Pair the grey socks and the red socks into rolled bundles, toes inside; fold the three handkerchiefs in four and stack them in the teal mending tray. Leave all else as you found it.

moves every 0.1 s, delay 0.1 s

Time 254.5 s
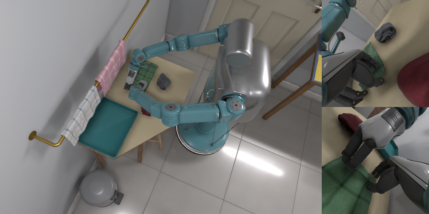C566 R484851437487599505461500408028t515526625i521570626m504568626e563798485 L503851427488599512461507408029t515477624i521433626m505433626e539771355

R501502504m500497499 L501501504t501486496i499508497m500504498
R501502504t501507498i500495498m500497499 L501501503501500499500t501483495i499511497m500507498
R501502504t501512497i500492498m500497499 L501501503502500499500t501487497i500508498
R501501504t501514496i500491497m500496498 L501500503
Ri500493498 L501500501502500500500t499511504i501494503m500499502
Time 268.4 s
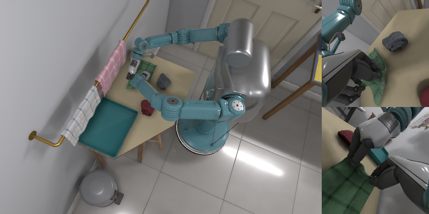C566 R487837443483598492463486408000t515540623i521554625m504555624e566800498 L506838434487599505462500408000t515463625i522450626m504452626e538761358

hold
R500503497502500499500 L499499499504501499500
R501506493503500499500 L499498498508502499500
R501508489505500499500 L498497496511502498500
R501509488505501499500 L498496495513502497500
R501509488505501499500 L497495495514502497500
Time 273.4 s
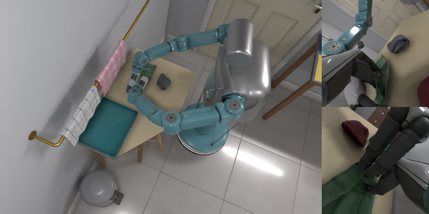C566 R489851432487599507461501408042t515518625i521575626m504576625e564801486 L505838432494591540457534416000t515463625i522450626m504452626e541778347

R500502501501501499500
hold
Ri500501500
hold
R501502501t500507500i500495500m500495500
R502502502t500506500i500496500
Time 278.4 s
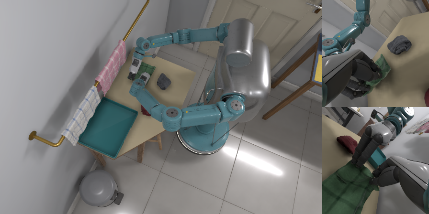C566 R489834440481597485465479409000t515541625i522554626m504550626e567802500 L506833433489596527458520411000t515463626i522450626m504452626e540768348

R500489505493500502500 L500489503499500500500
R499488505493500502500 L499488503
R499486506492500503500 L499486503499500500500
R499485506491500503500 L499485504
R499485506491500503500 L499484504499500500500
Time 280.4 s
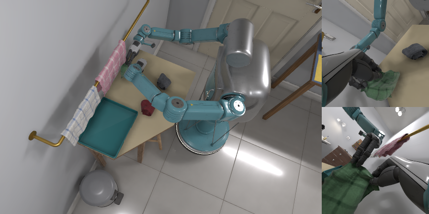C566 R483803446462564434476424440000t515540625i522553627m504550625e572808503 L499802435487597521459514410000t515462625i522450625m504451626e540750353

R499497500 L499497499t501488496i498509497m501505497
Lt501487496i498510496
Lt502486495m501506497
Lt502485495
hold
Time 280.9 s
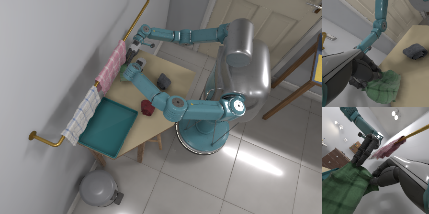C566 R482801445461561431478421443000t514541625i521554627m503549625e572808502 L498800434487597521459514410000t514464625i521452625m505452626e541750353

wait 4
B501505500
B504514500
B507524500
L499501497500499500500 B509534500
B511542499
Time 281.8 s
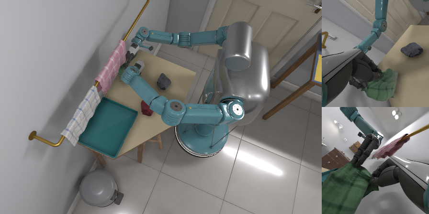C566 R479801438461561431478421443000t514541625i521554627m503549625e569808497 L495800428487597521459514410000t514464625i521452625m505452626e538750348

B513549499
B514555499
L500501499 B516560499
R499500500 B517563499
B517565500
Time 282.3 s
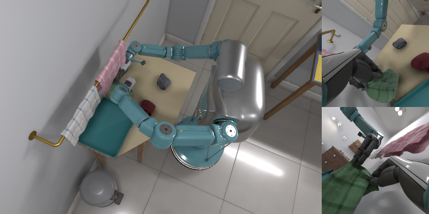C566 R468801411460561432477421443000t514541625i521554627m503549625e559808471 L484800400487597521459514410000t514464625i521452625m505452626e527749322

B517565500
B517563499
B516560499
B514556499
B513550499
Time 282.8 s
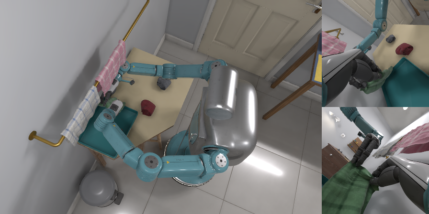C566 R453801378460561432477421443000t514541625i521554627m503549625e544808438 L469800367487597521459514410000t514464625i521452625m505452626e512749289

B512543500
B510535500
B507526500
B504517500
hold
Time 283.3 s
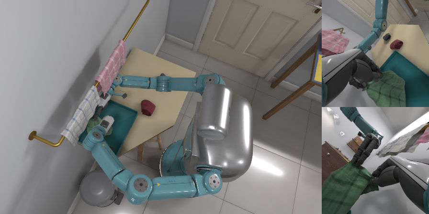C566 R445801359460561432477421443000t514541625i521554627m503549625e535808417 L461800348487597521459514410000t514464625i521452625m505452626e503749268

hold
hold
hold
hold
hold
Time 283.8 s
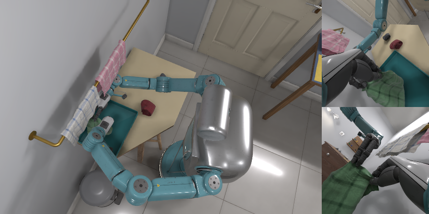C566 R445801359460561432477421443000t514541625i521554627m503549625e535808415 L461800348487597521459514410000t514464625i521452625m505452626e503749267

hold
R500500500 L500500500
hold
hold
hold
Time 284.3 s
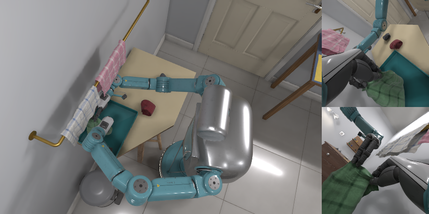C566 R445801359460561432477421443000t514541625i521554627m503549625e535808415 L461800348487597521459514410000t514464625i521452625m505452626e503749266

hold
hold
R500500500500500500500 L501500499
R501498497500500501500 L502499496
R501496493499499502500 L502497492
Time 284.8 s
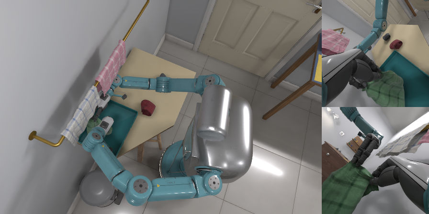C566 R445801358460561432477421443000t514541625i521554627m503549625e535808415 L461800348487597521459514410000t514464625i521452625m505452626e503749266

R499496491 L500496489
R497496491499500501500 L498496489
R496496490 L497496489
R495498489499500500500 L496498488
R494500488500500500500 L495501487
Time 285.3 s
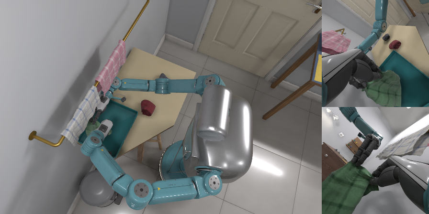C566 R444799353459559430480420444000t514541625i521554627m503549625e533808413 L460798343487597521459514410000t514464625i521452625m505452626e503748263

R494503487501500500500 L496504487
R496506491502500499500 L498507492
R498509497503501499500 L500509499
R501510506504501498500 L503511507499499501500
R504511513504500498500 L506512514498499501500
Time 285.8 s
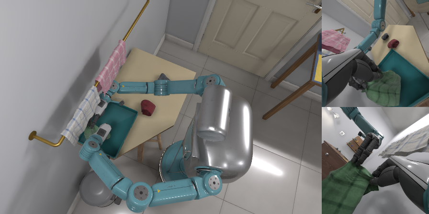C566 R442801349460561432478421442000t514541625i521554627m503549625e532806409 L459801339487597521459514410000t514464625i521452625m505452626e503750261

R507510517504500498500 L508511519
R507510518504500498500 L508510520498500500500
R507509518504500498500 L508509519
R507508517504500498500 L508509518499500501500
R506508516504500498500 L507509517499500501500
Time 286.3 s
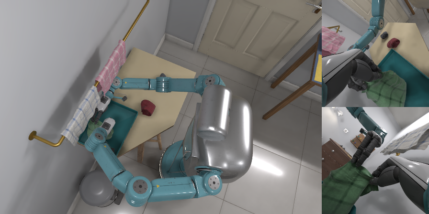C566 R446806358462567436476426437000t514541625i521554627m503549625e535808415 L463806348485597518459511409000t514464625i521452625m505452626e502750266

R505507515503499499500 L507508516
R505507515503499498500 L506508515499499500500
R505507514503500498500 L506508515499499500500
R506508514504500498500 L507508516499500501500
R506509514504499499500 L507509516499500501500
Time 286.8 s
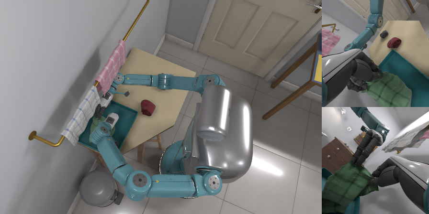C566 R449810365464571440474430433000t514541625i521554627m503549625e537808421 L466810356484597516460509409000t514463625i521452625m505452626e502751271

R505509515504499498500 L507510515
R505510514504500498500 L506511515499500500500
R505510514504500498500 L506511515
R506510514503499498500 L506511516499499500500
R505510514503499499500 L506511515499499501500
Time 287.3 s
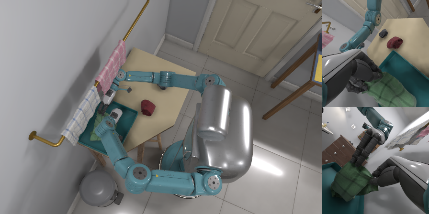C566 R452815373467576445472436428000t514541625i521554627m503549625e540808426 L469815364484598515460507409000t514463625i521452625m505452626e502752278

R505511513504500499500 L506511515499500501500
R505511513504500498500t502515495i499488496m501497498 L506511514499500500500
R505510513504500498500t502514495i500489496e504502504 L506511513499499500500
R504510512503500498500t502515495i499488496 L505510512499499501500
R504509511503500499500t502517494i499488495m501496498 L505510512499500501500
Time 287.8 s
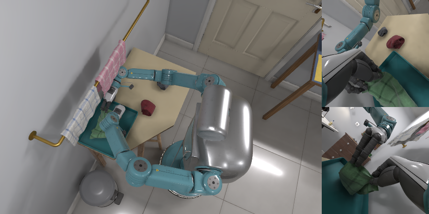C566 R455821380469581450471441424000t515540626i522552626m504549625e543809429 L472821371483598512461505408000t514463625i521452625m505452626e502754285

R504509511503500499500t502518494 L505510511499500501500
R504509510503501499500t502517494 L504509511498500501500
R503508509503501498500t502518494 L504509510
R503508509503500498500t501517495i498490496 L504508509499500500500
R503507509503500499500t501512496i499492497m500498498 L504508508499499500500
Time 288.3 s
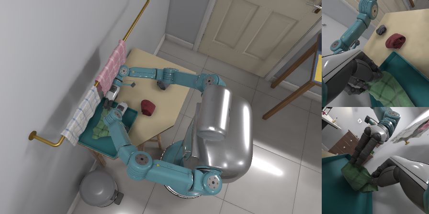C566 R457826385471584454469446422000t515539626i522552626m505549625e545810432 L475826377481598510460502408000t514463625i521452625m505452626e503756291

R503507508502500499500i499493498m500498499 L503507508
R503507507502500499500t501513496i499492497m500497499 L503507508499500501500
R502506506502500499500t501515496i498491497m500497499 L503506506499500501500e500506507
R501503504t501511497i499493498m500498499 L502504504e500505502
Lt502486496i499508497m500504498
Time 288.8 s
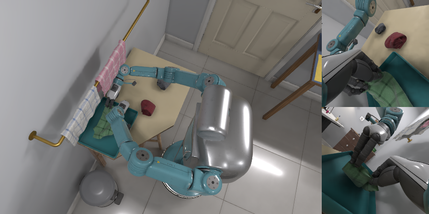C566 R459829389472586457468450420000t514539626i522552626m504549625e546810434 L476829381481598508461500408000t514463625i521452625m505452626e503758296

Rt501511496i499492497 Lt502485495m500505497
Rt501511497 Lt502486496
Lt502490497i499506498m500503498
Lt502491497i500505498
hold
R501501502 L501500502
R502501505 L503501506
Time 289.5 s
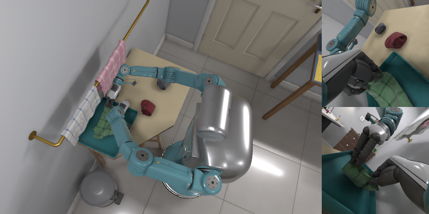C566 R459829389472586458468450420000t514539626i522552626m504549625e546810434 L476829381480598508461500408000t514464625i522452625m504452626e503759296

R503502509 L504502510e501508507
R504502511 L505502513e502510508
R505503513 L506503514t502489497i499505498e502511509
R506503514 L506503515t502488497e503510510
R505503514 L506503515t501490498i499504499e503511511
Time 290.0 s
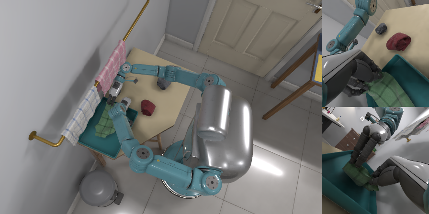C566 R461830394472586458468450420000t514539626i522552626m504549625e549810436 L479830387481598508461500408000t514464625i522452625m504452626e504762299

R505501513 L506501515e504510511
R505501512 L506501513e504509510
R504501511 L505501512e504507510
R503502507 L503502508e503505507
R501501503 L502501504
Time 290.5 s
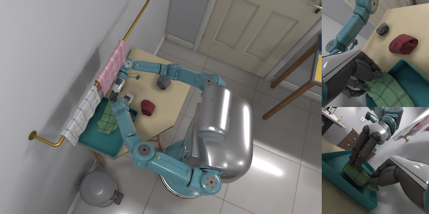C566 R464831401472586458468450420000t514539626i522552626m504549625e551810439 L482831394481598508461500408000t514463625i522451625m504452626e506768305

hold
hold
hold
R499495496499500501500 L498495495
R497489492497500501500 L497489490e494500488
R496486489496500502500 L496485487501500499500e493502482
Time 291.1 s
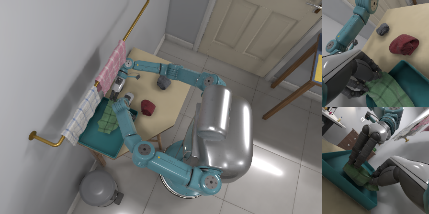C566 R464831400472586457468449420000t514539626i522552626m504549625e552810439 L482831394480598508461500408000t514463625i522450625m504452626e506768305

R496486488496500502500 L495485486e494502482
R496485487495500502500 L495484486501500499500e495500482
R496483486494500502500 L496484485e496499480
R495483485494500503500 L495483483501500499500
R495482484494500503500 L494481481
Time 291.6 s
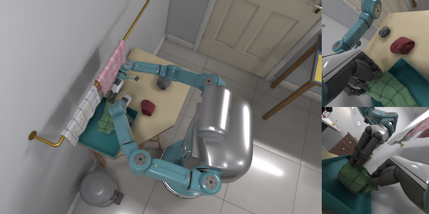C566 R461823394469581450470442424000t514539626i522552626m504549625e550810437 L479822387482598510461502408000t514463625i522450625m504452626e503768296

R495481483494500503500 L494481480501501499500
R495481482494500503500 L495480480502501500500
R495482480493500503500 L495480478
R496481479493500503500 L495480476501500499500
R496481477493500503500 L495481475502500498500
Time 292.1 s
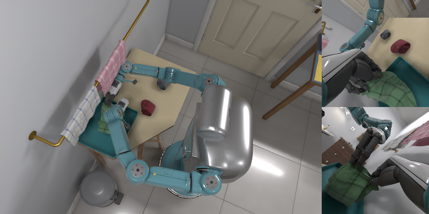C566 R458813384465573442473432431000t514539626i522552626m504549625e547811433 L476812376482598512460504408000t514463625i522450625m504452626e501763284

R495482476493500503500 L495482474
R495484475493500503500 L495483473501500499500
R495484474493500503500 L494483472501501499500
R495485473494500503500 L494484471501501499500
R495487472495500503500 L494486470
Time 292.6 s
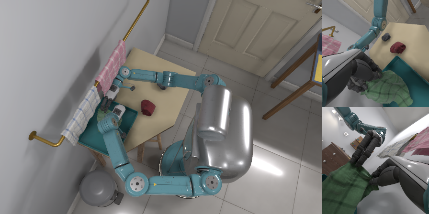C566 R456803371461563433477423440000t514539626i522552626m504549625e544812427 L473803363484598515460508409000t514463625i522450625m504452626e500760272

R495489471495500503500e493504480 L494487469501500500500
R495490470496501502500e493504479 L495489468
R494492470497501501500e493501481 L494491468501500499500
R494492470497500501500e492497486 L494493468
R493494470497500502500e491494489 L493494468
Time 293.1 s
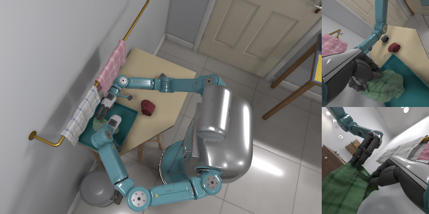C566 R452797355458556429480418447000t514539626i522552626m504549625e540813417 L469796346484597517459510409000t514463625i522450625m504451626e502759259

R493496470 L492495468
R493496470499501501500t502514495i499492497m500497498 L493496469
R493497471t501512497i499493498m500498499 L493498470
R492498472499501500500 L492498471
R492499473 L492499472
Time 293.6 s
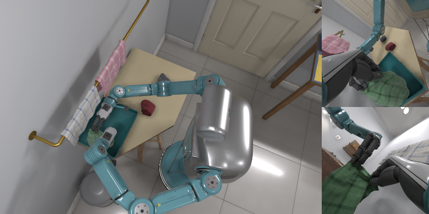C566 R448794339457553427482416449000t514539626i522552626m504549625e535811410 L465794330485597517459510409000t514463625i522450625m504451626e505759248

R492499474 L492499474
R492500475i499491497m500496499 L492500475
R492500477t501513496 L492500476
R493500478500501500500 L493501478500500500500
R493500479m501496498e493491488 L493500479
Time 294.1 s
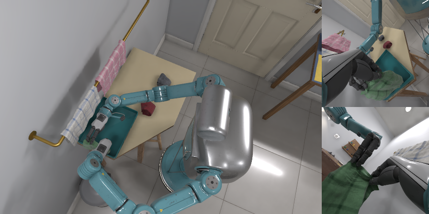C566 R444794326456553427481415450000t514540626i522552626m504549626e530807399 L461793317485597517459510409000t514463625i522450625m504451626e508760243

R493501481e493489491 L494500480
R494501483i498491497e493488491 L494500482
R495500485e495489492 L495500485
R497500491500501500500e497493495 L497501491
R498500497
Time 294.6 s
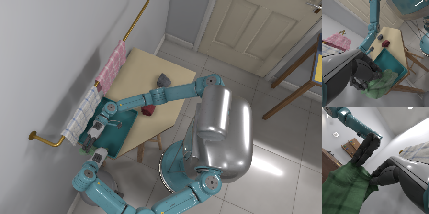C566 R440794316456553427481415450000t514540626i522552626m504549626e527801394 L457793307485597518459510409000t514463625i522450625m504451626e509761240

hold
L500500500
hold
hold
hold
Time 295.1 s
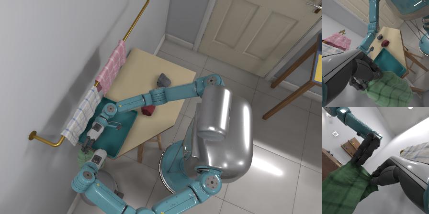C566 R440794315455553428481415450000t514540626i522552626m504549626e527801393 L457794306485597518459510409000t514463625i522450625m504451626e509761240

hold
hold
hold
hold
hold
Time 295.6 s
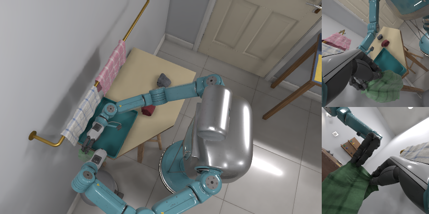C566 R440794315455553428481415450000t514540626i522552626m504549626e527801393 L457794306485597517459510409000t514463625i522450625m504451626e509761240

hold
hold
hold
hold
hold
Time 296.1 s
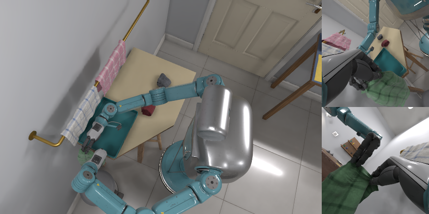C566 R440794315455553428481415450000t514540626i522552626m504549626e527801393 L457794306485597517459510409000t514463625i522450625m504451626e509761240

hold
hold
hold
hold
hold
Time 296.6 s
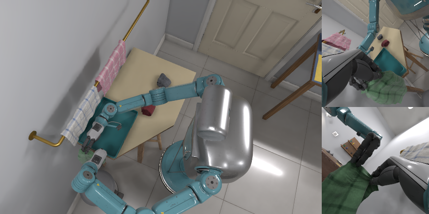C566 R440794315455553428481415450000t514540626i522552626m504549626e527801393 L457794306485597517459510409000t514463625i522450625m504451626e509761240

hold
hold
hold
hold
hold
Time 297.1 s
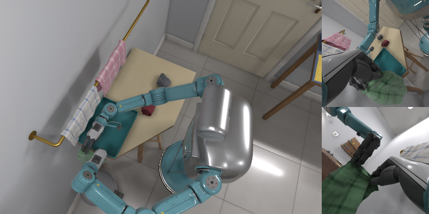C566 R440794315455553428481415450000t514540626i522552626m504549626e527801393 L457794306485597517459510409000t514463625i522450625m504451626e509761240

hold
R499499495 L499499495
R498499490 L499499489
R498499486e496492491 L498499486
R498500485e496491491 L498500485
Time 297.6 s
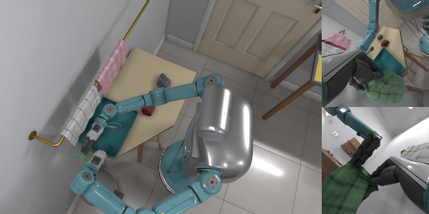C566 R439794313455553428481415450000t514540626i522552626m504549626e526800392 L456793304485597518459510409000t514463625i522450625m504451626e509761239

R497503486t501514496m500496498e496491489 L497503485
R497506486e497492487 L497506485
R497509488e499494487 L498509488
R498510493e500497491 L499511493
R500512502501500500500e500501501 L500512501
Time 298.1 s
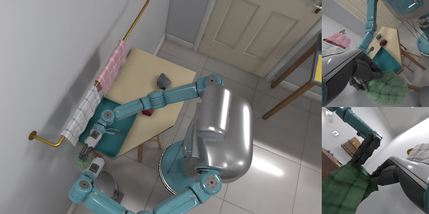C566 R438796306455553428481415450000t514540626i522552626m504549626e525796386 L455795297485597518459510409000t514463625i522450625m504451626e511762237

R501512509502500499500e500504511 L501512509
R502511515t502515496i499490496e500505518 L502511515
R502509518502500499500t502516495i499489496m501495498e500504522 L503509518t502490497i499507497
R502506519t502517495i498488496e499501522 L502506519t502489497
R501504519502499499500t502518494i497487495m501494497e499500520 L502505519t502488496i498508497m500505498
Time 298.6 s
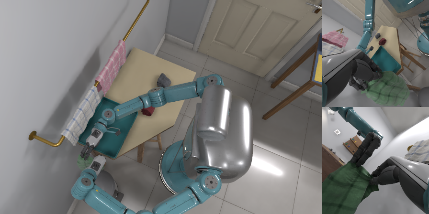C566 R439802311456555429480417448000t515540626i523552626m504549626e525797391 L455801301485597517459510409000t514462625i522451625m504451626e510764238

R501502519t502520494i497487495e500500517 L501503519t502487496i498509497
R500502519502499499500t502521493i498486495m500494497e500500516 L501502519t502486495i498510496m501506497
R500501519502499499500 L502500519
R501501519502499499500 L502501519
R502501519502499499500 L502502519
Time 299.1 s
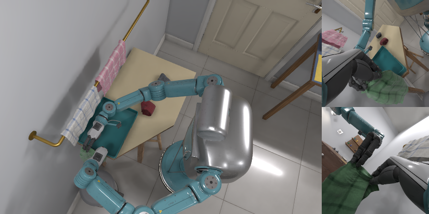C566 R439804320457558431479419445000t514540626i521552626m504549626e525797401 L456803311485597517459510409000t514463625i522451625m504452626e508765242

R502502520502500499500 L503503520
R502503520502500498500 L504504520
R503504520503500498500 L504504520
R503505519503499499500 L504505520499500500500
R503506519503499499500 L504506521
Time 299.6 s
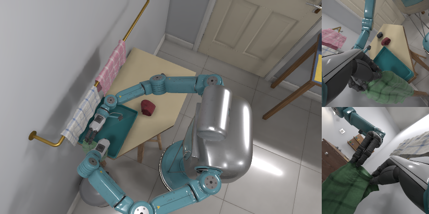C566 R441805331459562433477422442000t514540626i521552626m503549626e527797410 L458804322485597517459510409000t514463625i522451625m504452626e505765247

R504507520503500498500 L505507520
R505506520503500498500 L506508520
R505506519503500498500 L506508520499499501500
R505508519504500499500e506502513 L506508520
R505508519504500499500 L506508519
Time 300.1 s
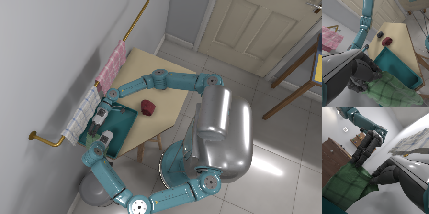C566 R444809341461567436475426438000t514540626i521552626m503549626e529797419 L461808332484598516460508409000t514463625i522451625m504452626e503766253

R505508518503500498500 L506509518
R505508518503499498500 L506509518499500500500
R505508518504499498500 L506509518
R506508518504500498500 L506508518
R506508517503500498500 L507509518499500501500
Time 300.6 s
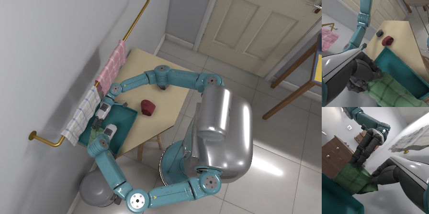C566 R447813351464572441473431433000t514540626i521553626m503549626e533797426 L464813342484598514460507409000t514463625i522451625m504452626e502767258

R506509517503500498500 L507509517
R506509517504499499500 L507509517499499500500
R506508517504499499500 L506509517499499500500
R506508517503500499500 L507509517
R506509516503500498500 L507509517499500501500
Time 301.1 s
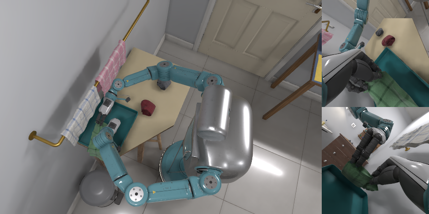C566 R450818360466576445472436428000t514540626i521553626m503549626e536796432 L468817351483598513460505408000t514463625i522451625m504452626e501769265

R506509516503499498500 L507509517
R506508516503499499500 L507509517499500500500
R506508516503500499500 L506509516
R506508516503500499500 L506508516499500500500
R506507516502500499500 L507508516499499501500
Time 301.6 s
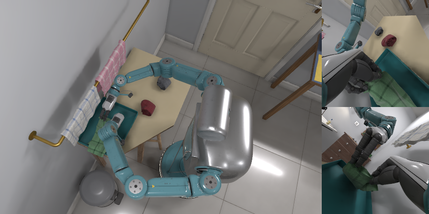C566 R454822368468580449471441425000t514540626i521553626m503549626e540796437 L471822360483598511460503408000t514463625i522451625m504452626e500770271

R506507516502500499500 L507507516
R505506515502500498500 L506506515499500501500
R505506515503499498500 L506506515
R505506515 L506506515
R506505515502500499500 L506506515
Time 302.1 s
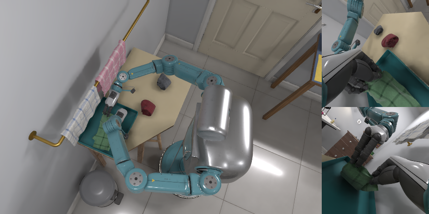C566 R457826376470583453469445423000t514540626i521553626m503549626e543795441 L475826368481598509461501408000t514463625i522451625m504452626e500771279

R506505514502500499500 L506506515499500500500
R505505514502500499500 L506505514
R505505514502500499500t502518494i499487495 L506505514
R505504513t502514496i499489496m501495498 L506505513t502489497i499507497m500504498
R505504513502500500500t502516496 L506504513t502488496i499508497
